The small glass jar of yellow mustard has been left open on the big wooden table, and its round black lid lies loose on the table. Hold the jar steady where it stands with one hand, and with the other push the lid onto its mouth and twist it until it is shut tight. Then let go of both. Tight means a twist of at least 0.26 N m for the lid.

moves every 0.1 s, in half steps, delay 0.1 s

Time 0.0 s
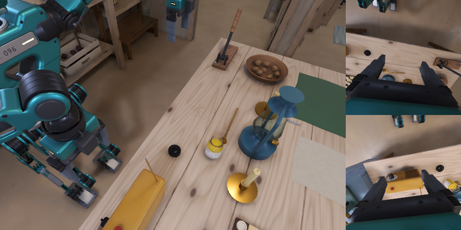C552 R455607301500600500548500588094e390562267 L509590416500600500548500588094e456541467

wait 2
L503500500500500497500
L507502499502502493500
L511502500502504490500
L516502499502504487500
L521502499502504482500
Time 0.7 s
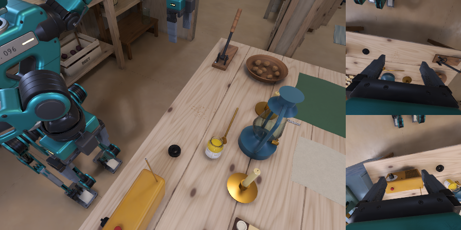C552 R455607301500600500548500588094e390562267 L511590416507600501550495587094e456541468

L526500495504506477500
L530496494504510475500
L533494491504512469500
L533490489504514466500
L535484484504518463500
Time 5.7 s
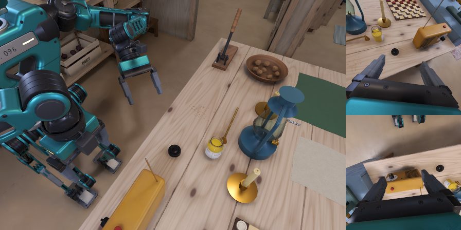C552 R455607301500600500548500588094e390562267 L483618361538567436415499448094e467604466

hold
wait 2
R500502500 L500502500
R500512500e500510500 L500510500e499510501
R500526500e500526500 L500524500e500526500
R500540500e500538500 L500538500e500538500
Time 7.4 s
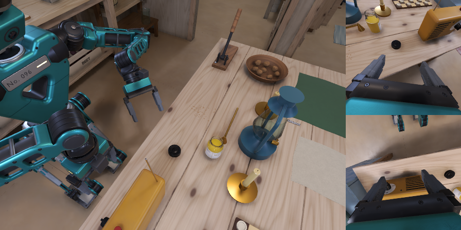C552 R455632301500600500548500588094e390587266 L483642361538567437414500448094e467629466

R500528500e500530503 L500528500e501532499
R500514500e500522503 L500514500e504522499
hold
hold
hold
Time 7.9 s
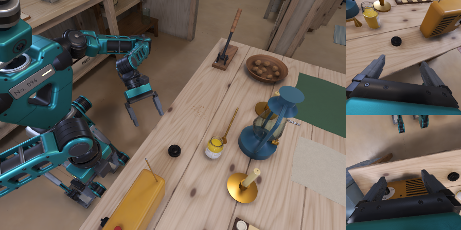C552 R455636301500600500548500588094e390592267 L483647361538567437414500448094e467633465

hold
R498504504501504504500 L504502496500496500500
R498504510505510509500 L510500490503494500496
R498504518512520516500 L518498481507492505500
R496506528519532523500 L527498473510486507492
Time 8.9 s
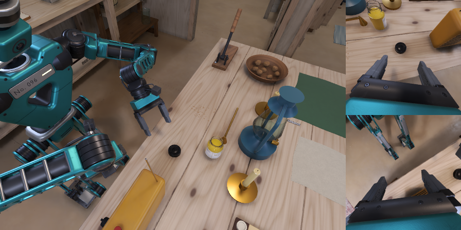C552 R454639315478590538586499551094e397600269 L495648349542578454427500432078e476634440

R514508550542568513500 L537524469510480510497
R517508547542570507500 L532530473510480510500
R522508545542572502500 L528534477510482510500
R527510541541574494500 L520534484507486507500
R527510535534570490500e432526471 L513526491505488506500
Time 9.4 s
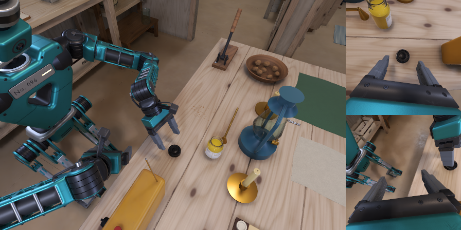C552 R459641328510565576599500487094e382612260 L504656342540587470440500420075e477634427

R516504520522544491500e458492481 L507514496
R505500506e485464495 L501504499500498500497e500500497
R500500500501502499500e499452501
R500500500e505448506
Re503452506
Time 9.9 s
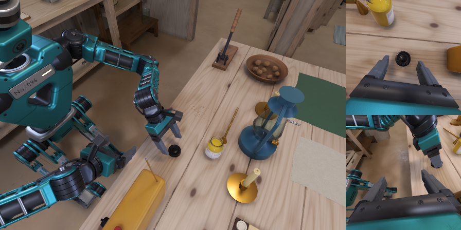C552 R461642332533553578592500460094e377603258 L505659341540588473444500417072e477635425

Re505454509
Re504454510
Re507454513
Re508456514
Re511456517
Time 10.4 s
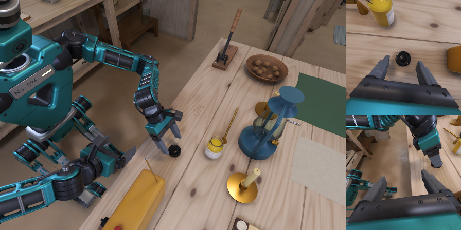C552 R462642332533553578592500461094e379590261 L505659341540588473444500417072e477635425

Re508458517
R501500501500504500500e506466516
R514506509510528493500e486500494 L503504500501500501500
R528510518522558485500 L504506499501498501500
R532512517523570481500
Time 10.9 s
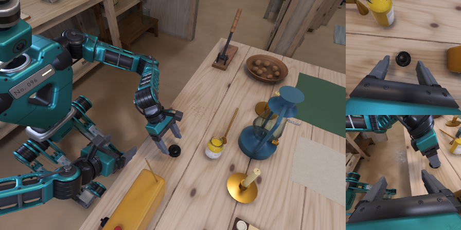C552 R463643333542550576588500452094e379585263 L506659341540588473444500417072e477635425

R532514511519572479500 L499502499
R531514504516570479500 L500502500
R530512494512568478500
R526508492508562479500
R520506492508552482500
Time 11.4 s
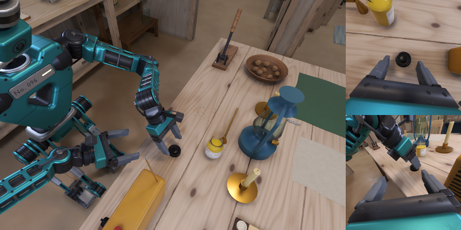C552 R472647335591525533535499406094e381619260 L506660341540588474444500417072e477635425

R516504494506538486500
R509502495503526492500
R504500496500514494500
R503502500500506497500
hold
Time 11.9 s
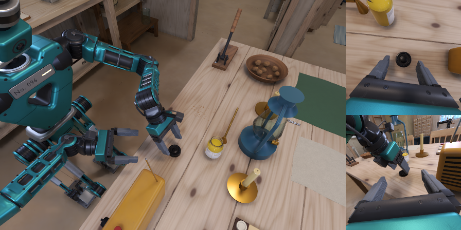C552 R475648334598516508508500400094e388628265 L506660341540588474445500417072e477635425

hold
hold
R500500500
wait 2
L504510496500500500497
L510520490500500500493
L512526489
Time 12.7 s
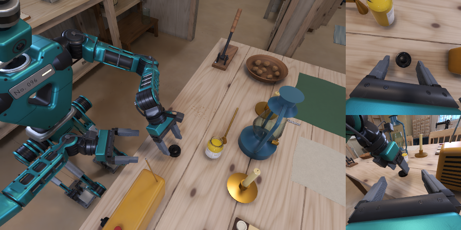C552 R475648334598516508508500400094e388628265 L507661340540588474445500417071e477635424

L510526490500500500497
L506520495
L504512499
L504504499
hold
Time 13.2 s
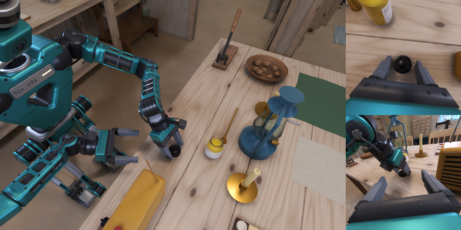C552 R475648334598516508508500400094e388628265 L509666339539588474445500417064e476637423

hold
L499500501500500500460
L500500500500500500460
L500500500500500500460
L500500500500500500460
L500500500500500500460
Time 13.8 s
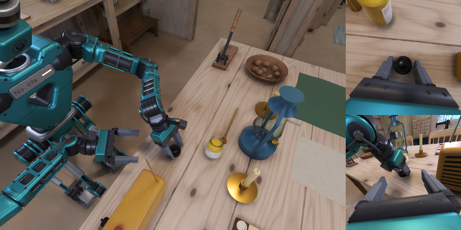C552 R475648334598516508508500400094e388628265 L509666338539588474444500417050e476637423

L500500500500500500490
L500500500500500500490
L500500500500500500490
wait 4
L507484499
R503500500 L518466499500496500500
R511500500 L533442500499492501500
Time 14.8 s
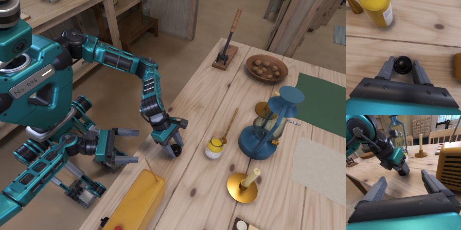C552 R476648334598516508508500400094e388628265 L511663338540588475446500416049e477635422

R524502502 L545422499500488500500
R545506502 L557414499500480500500
R566510504 L565416500500472500500
R588512506 L576426500500466500500
R599512507 L582438500500462500500
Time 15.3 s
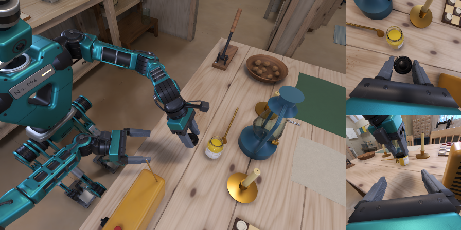C552 R491650335598516508508500400094e396629271 L528641338543589484465500406049e479620411

R603514505 L582462500500460497500
R602514507 L576486500500460497500
R599514507 L558506501500466497500
R590514506 L540520501500472497500
R575512504 L524522502500480497500
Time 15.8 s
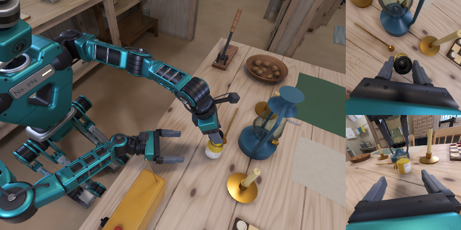C552 R519654337598516508508500400094e410630286 L545638339547588499499500400049e472607393

R558508504 L508518500501488499500
R538504503
R523502501 L500502500
R511502500
L500502500
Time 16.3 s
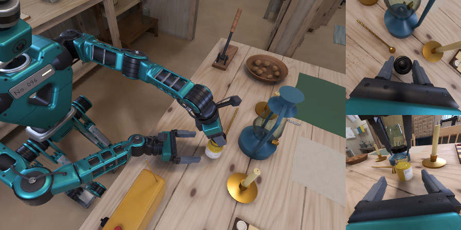C552 R529656338598516508508500400094e415631293 L546640339547588502504500400049e471607390

hold
hold
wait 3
R517506501 L500502500
R537510501500500500496 L500504500
R552510503 L500506500
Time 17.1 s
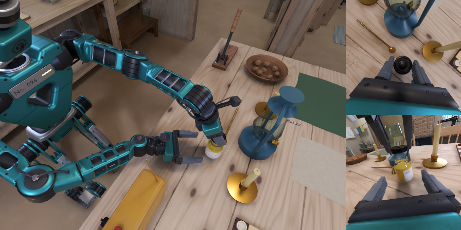C552 R533657338598516508508500400094e417632297 L546640339547588502504500400049e471607390

R562508502500500500488 L500508500
R558506504 L500508500
R545504505500500500493 L500508500
R530500503
R517500501 L500504500
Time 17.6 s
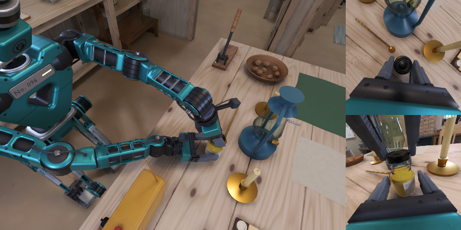C552 R546658339598515508508500400075e422633313 L546642339547588502504500400049e471608391

R508502500
hold
hold
R499498499500500500460
R500500500500500500460
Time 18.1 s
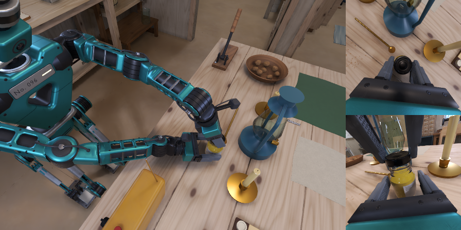C552 R547658339598516508508500400071e423633319 L546643339547588502504500400049e471608391

R500500500500500500460
R499500501500500500460
R499500499500500500490 L500500500
R500500500500500500490
R500500500500500500490
hold
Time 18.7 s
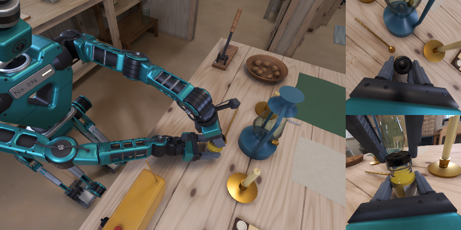C552 R547658339598515508508500400059e423633319 L546643339547588502504500400049e471608391

hold
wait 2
L499504501500500500504
L499510501
L500514500
L499514499
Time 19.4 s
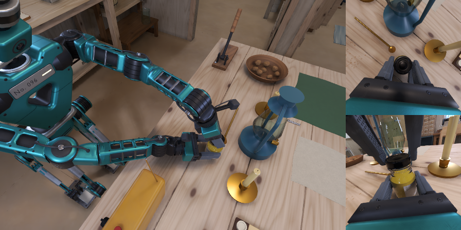C552 R547658339598515508508500400059e423633319 L546644339547588502504500400049e472610392

L500514500
L501512501
L500508500
hold
hold
L500506500499518501500
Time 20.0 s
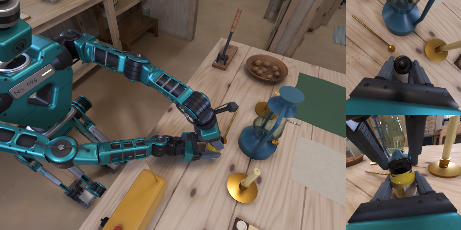C552 R547658339598515508508500400059e423633319 L546646339547588502504500400049e472611392

L500506497499540501500
L500506497500556500500
L499506496500566500500
L499506496499570501500
L499506496501570501500
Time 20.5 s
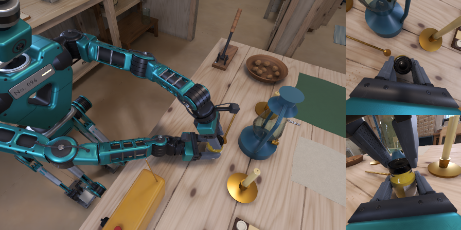C552 R547658339598516508508500400059e423633319 L546646338543588481459500409049e477616406

L497506497501570501500
L497506497500570500500
L497506497500566500500
L497506497501558501500
L497506500501542501500
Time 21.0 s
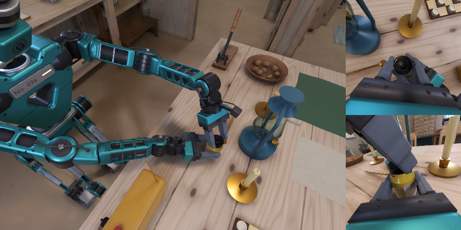C552 R547658339598516508508500400059e423633319 L545647338523588459413500451049e478614406

L497506500500526500500
L499506499500514500500
L500506500501504501514
hold
hold
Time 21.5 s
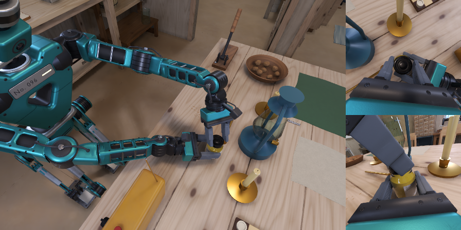C552 R547658339598516508508500400059e423633319 L545647337516588456406500467049e477612403

hold
hold
hold
L500500500500498500500
L500500500500482500500
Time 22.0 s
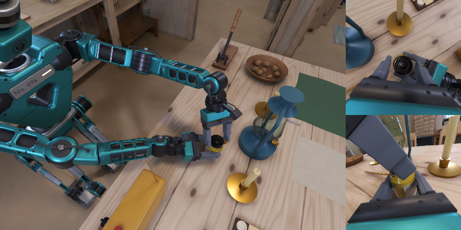C552 R547658339598516508508500400059e423633319 L545647337516588456406500466063e477612403

L501500501500462500500
L504498502500438500500e503528521
L504500502500420500500
L504498504500412500500
L503500506500412500500
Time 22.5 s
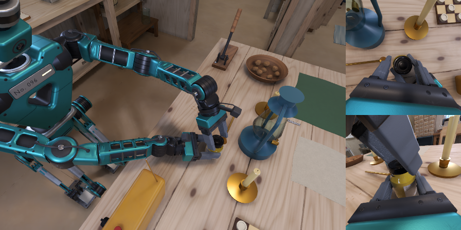C552 R547658339598516508508500400059e423633319 L546647338538588473443500418063e478617406

L503498503500414500500
L501498504500420500500
L500498503500442500500
L500500503500464500494
L500500503500482500500
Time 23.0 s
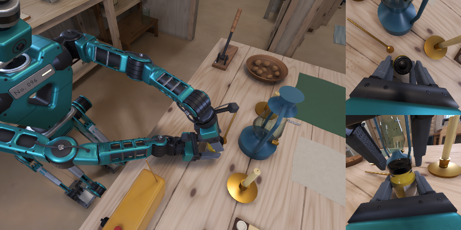C552 R547658339598515508508500400059e423633319 L546647339547588501502500400063e472611393

hold
L500500500500500500494
L499500499
L500500500500500500494
L500500500
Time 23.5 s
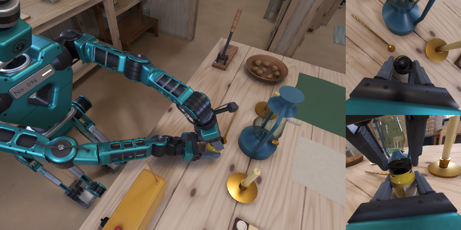C552 R547658339598516508508500400059e423633319 L546647339547588502504500400050e472611392

hold
hold
L500500500500500500494
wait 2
L500500500500518500500
L500500497500540500500
L500500497500556500500
L499502496500566500500
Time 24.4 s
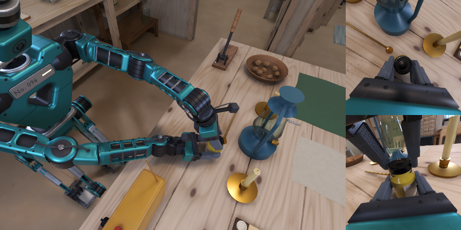C552 R547658339598516508508500400059e423633319 L546647339546588490478500403050e476614400

L499502496500568500500
L497502497500570500500
L497502497500570500500
R500500500 L497502497500568500500
L497502497500564500500
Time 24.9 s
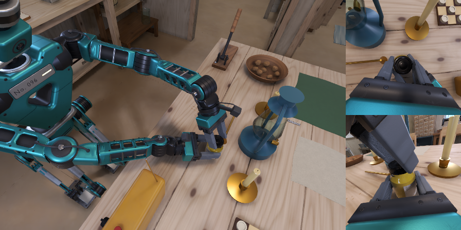C552 R547658339598516508508500400059e423633319 L545647338529588463422500437050e478616408

L496502498500556500500
L497502500500542500500
L499502499500526500500
L499502499500512500500
L500502500500504500513
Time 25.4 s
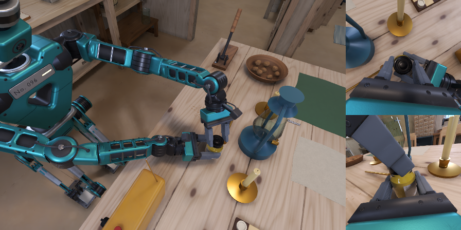C552 R547658339598516508508500400059e423633319 L545647337516588456406500466050e477612404

hold
hold
L500500500
L500498500500496500500
L501500501500480500500
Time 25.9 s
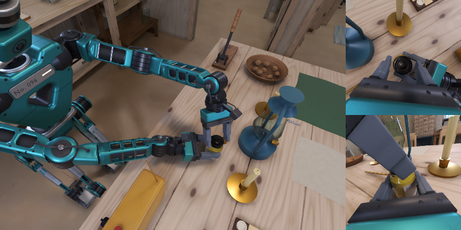C552 R547658339598516508508500400059e423633319 L545647337516588456406500466063e477612404

L503500500500462500500
L504500502500438500500e505526517
L503500503500420500500
L504500504500414500500
L504500504500412500500
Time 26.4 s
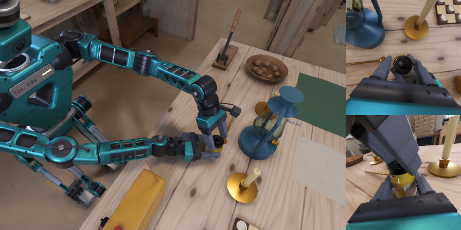C552 R547658339598516508508500400059e423633319 L546647338538588473443500418063e478617407

L503498503500414500500
L501500504500420500500
L500498503500442500500
L500498503500464500494
L500500503500482500500
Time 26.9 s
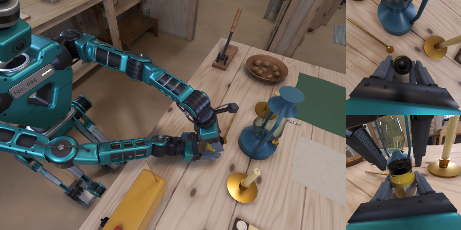C552 R547658339598516508508500400059e423633319 L546647339547588501502500400063e473611393

L499500501500494500500
L500500500500500500494
hold
L500500500500500500494
hold
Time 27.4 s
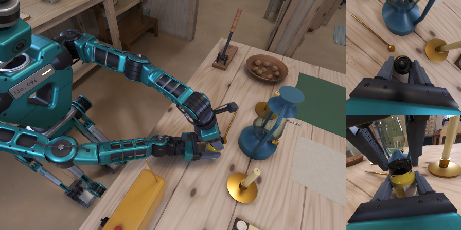C552 R547658339598516508508500400059e423633319 L546647339547588502504500400050e472611393

L500500500500500500494
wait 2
L500500500500518500500
L500500497500540500500
L500500497500556500500
L499502496500566500500
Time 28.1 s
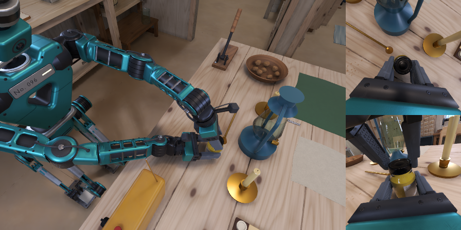C552 R547658339598516508508500400059e423633319 L546647339546588490478500402050e476614400

L497502497500570500500
L497502497500568500500
L497502497500568500500
L497502497500568500500
L496502498500564500500
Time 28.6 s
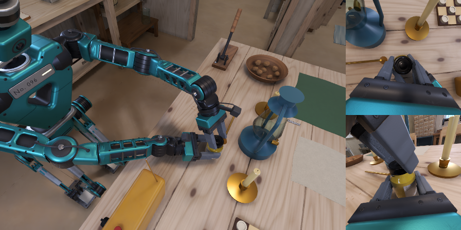C552 R547658339598516508508500400059e423633319 L545647338530588463423500437050e478616408

L496502498501558499500
L497502500503542500500
L497502500501526501500
L499502501500512500500
L499502501500504500513
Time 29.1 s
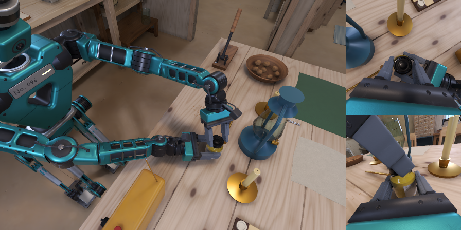C552 R547658339598515508508500400059e423633319 L545647337516588455406500466050e477612404

hold
hold
hold
L501500499500496500500
L503498500500480500500
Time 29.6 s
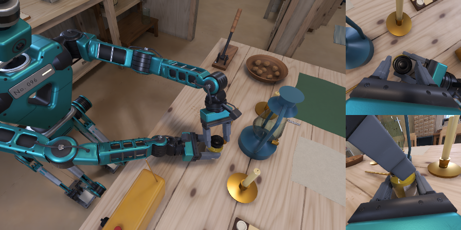C552 R547658339598516508508500400059e423633319 L545647337516588455406500466063e477612404

L504500502500460500500
L503500503500438500500e506528521
L503500503501422501500
L504500504500414500500
L503500503500412500500
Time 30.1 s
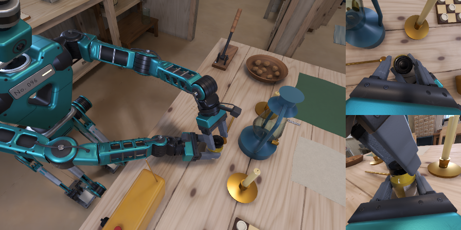C552 R547658339598516508508500400059e423633319 L546647338539588473443500418063e478617407

L501500504500414500500
L500498503500422500500
L500498503500440500500
L500500503500462500494
L500500503500482500500
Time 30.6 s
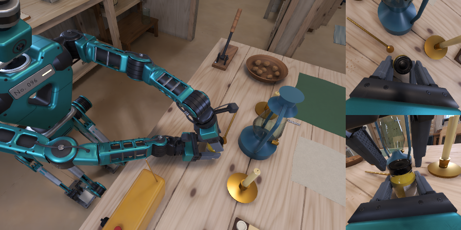C552 R547658339598515508508500400059e423633319 L546647339547588501502500400063e473612394

hold
L500500500500500500494
hold
L500500500500500500494
hold
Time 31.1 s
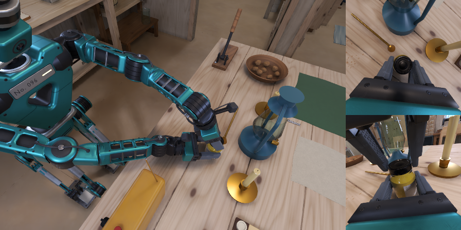C552 R547658339598515508508500400059e423633319 L546647339547588502504500400050e472611393

hold
hold
L500500500500500500494
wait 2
L500500500500518500500
L501500499500538500500
L501500499500552500500
L500502497500560500500
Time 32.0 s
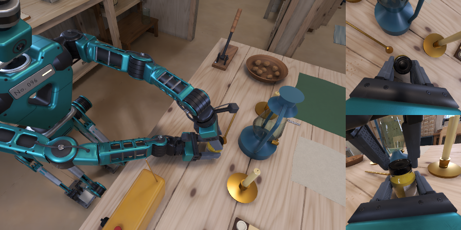C552 R547658339598516508508500400059e423633319 L546647339546588493485500401050e474613397

L500502497500564500500
L499502496500566500500
L497502497500564500500
R500500500500500500500 L497502497500564500500
L497502497500558500500
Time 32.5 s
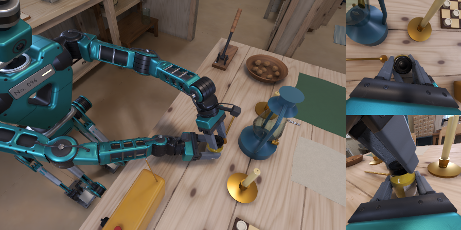C552 R547658339599516507507500400059e423632319 L546647338532588466428500431050e478616408

L497502497501550499500
L497502497501542499500
L499502499500534500500
L497502500500526500500
L497500503501518499500
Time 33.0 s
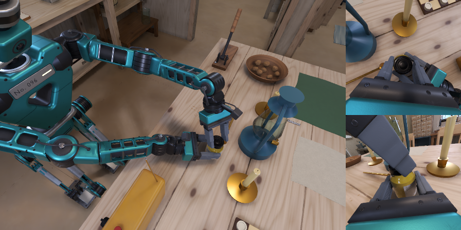C552 R547658339599516505505500400059e423632320 L545647337520588457410500457050e478614406

hold
hold
R500500503500494500516 L499500501500506500514
hold
hold
